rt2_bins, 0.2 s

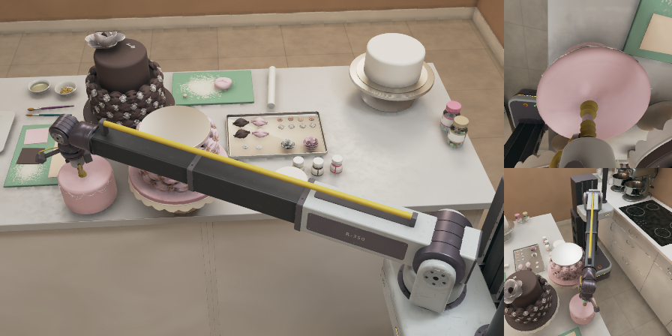R 955 -468 111, -4 -10 -99, 42 -90 8, 0. Camera 537 854 1374, -4 -72 -69, -100 6 0

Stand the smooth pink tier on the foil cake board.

0 127 128 157 128 128 128 255
